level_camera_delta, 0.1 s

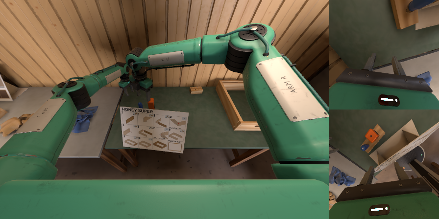R -115 425 447, -2 100 0, 82 1 -57, 61. L -277 594 670, -1 100 -1, -50 -1 -87, 48. Base. Head 0 50. Camera 1578, 0 77 64, 100 0 0

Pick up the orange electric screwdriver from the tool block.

R511492524499517504503 L500500500500500500500 B500500500
